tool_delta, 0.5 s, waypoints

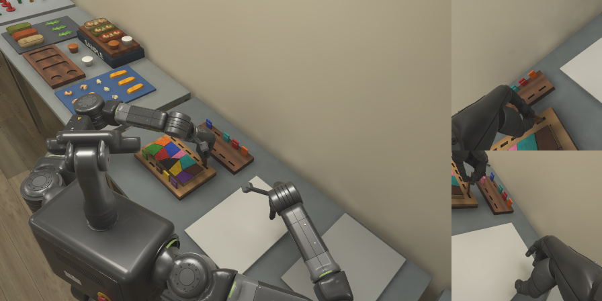R 205 873 590, -1 100 0, 30 0 95, 34, tips 15 13 124, 15 81 126, 6 43 74, -10 40 66, -22 39 60. L -20 890 817, 0 100 1, -72 0 -70, 2, tips 14 -36 124, 23 -50 126, 6 -54 124, -9 -41 57, -21 -40 52. Base. Camera 986, 4 73 69, 100 -6 0

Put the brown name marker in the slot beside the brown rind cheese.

R499500500500500500501t500500500i500500500m500500500r500500500l500500500 L499503516499500500498t503488496i500502499m500505498r499499499l500499499 B500500500
